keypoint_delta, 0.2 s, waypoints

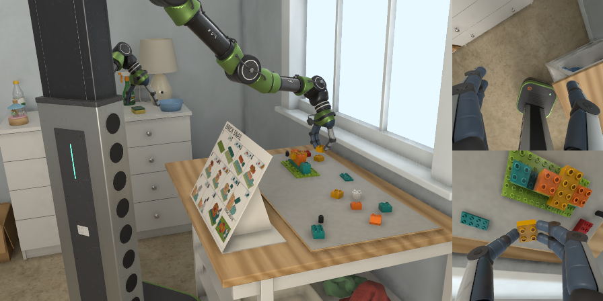R 362 527 1672, -5 100 8, -58 -9 81, 25, tips 0 -21 144, 12 21 146, -12 21 146. L -393 378 1961, 0 98 21, 96 6 -27, 126, tips 0 75 145, 12 -74 147, -12 -74 147. Base. Camera 634, -1 30 95, 100 4 0

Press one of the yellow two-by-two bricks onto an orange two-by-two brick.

R458488498489499511517502493t500531485i500475490m500475490 L499500500501499500501500500 B500500500
